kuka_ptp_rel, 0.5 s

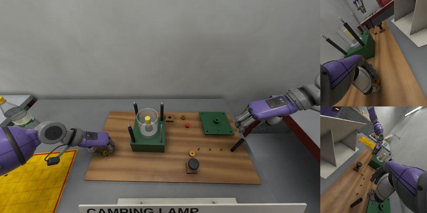R joints 115 81 -99 102 128 -65 -78, 414 -306 917, 1 6 -100, 8 99 6, 32, tips 15 23 124, 24 70 126, 7 70 125, -10 40 66. L joints 61 70 -63 106 94 -41 -52, 401 236 756, 0 0 -100, -34 94 0, 15, tips 15 -28 124, 24 -59 126, 7 -56 126, -10 -43 56. Torso joints 408. Base. Head 0 47. Camera 174 0 1288, 68 0 -73, 0 -100 0

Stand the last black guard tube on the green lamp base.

R: PTP_REL {A1 -5.95, A2 -1.32, A3 -1.31, A4 -4.37, A5 1.54, A6 3.75, A7 -7.37}
R: GRIP(32.2)
L: PTP_REL {A1 -0.01, A2 0.04, A3 -0.01, A4 0.09, A5 -0.06, A6 0.04, A7 0.07}
L: GRIP(0.3)
L: SET_thumb({thumb_x 1.3, thumb_y -0.1, thumb_z 1.0})
